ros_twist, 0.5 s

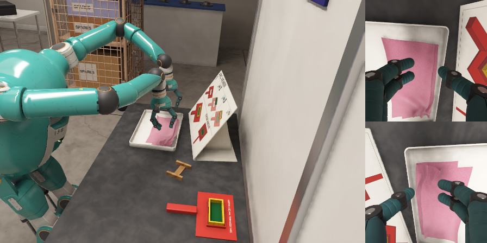R 543 148 96, 19 1 -98, -98 1 -19, 35, tips 0 -26 146, 12 25 147, -12 26 147. L 545 348 95, 18 -1 -98, 98 -1 18, 35, tips 0 27 145, 12 -26 147, -12 -26 147. Base. Camera 688 -982 773, -5 87 -50, 99 10 6

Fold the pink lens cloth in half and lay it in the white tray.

right_twist: {linear: {x: -0.057, y: -0.009, z: 0.038}, angular: {x: 0.01, y: 0.15, z: 0.00}}
right_gripper: {position: 0.035}
right_thumb: {thumb_x: 0.000, thumb_y: 0.000, thumb_z: 0.000}
right_index: {index_x: 0.000, index_y: 0.000, index_z: 0.000}
right_middle: {middle_x: 0.000, middle_y: 0.000, middle_z: 0.000}
left_twist: {linear: {x: -0.058, y: 0.012, z: 0.037}, angular: {x: 0.00, y: 0.14, z: 0.00}}
left_gripper: {position: 0.036}
left_thumb: {thumb_x: 0.000, thumb_y: 0.000, thumb_z: 0.000}
left_index: {index_x: 0.000, index_y: 0.000, index_z: 0.000}
left_middle: {middle_x: 0.000, middle_y: 0.000, middle_z: 0.000}
cmd_vel: {linear: {x: 0.000, y: 0.000}, angular: {z: 0.000}}
